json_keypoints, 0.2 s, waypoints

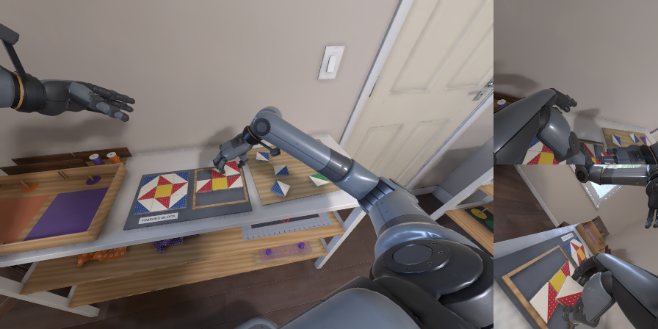R 573 -163 89, 26 4 -96, 7 100 6, 48, tips 17 14 123, 27 79 124, 6 80 124, -13 41 58. L 607 78 338, -7 -81 -58, -99 -3 17, 96, tips 17 13 122, 29 -106 124, 6 -107 125, -18 -107 121. Camera 126 -33 530, 68 -29 -68, -39 -92 0
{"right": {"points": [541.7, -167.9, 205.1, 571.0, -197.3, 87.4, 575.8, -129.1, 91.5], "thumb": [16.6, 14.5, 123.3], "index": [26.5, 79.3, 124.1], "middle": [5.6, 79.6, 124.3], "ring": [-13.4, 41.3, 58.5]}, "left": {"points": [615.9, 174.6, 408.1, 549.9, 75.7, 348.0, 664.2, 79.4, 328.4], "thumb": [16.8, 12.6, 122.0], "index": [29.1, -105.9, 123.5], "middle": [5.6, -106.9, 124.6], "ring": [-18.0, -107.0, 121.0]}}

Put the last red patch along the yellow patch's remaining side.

{"right": {"points": [540.2, -121.4, 189.3, 534.2, -142.4, 68.3, 544.0, -89.5, 70.6], "thumb": [17.2, 20.8, 123.0], "index": [26.6, 76.7, 123.8], "middle": [5.6, 76.1, 124.0], "ring": [-13.3, 41.4, 58.4]}, "left": {"points": [616.3, 174.9, 407.7, 550.4, 76.0, 347.6, 664.6, 79.7, 328.0]}}
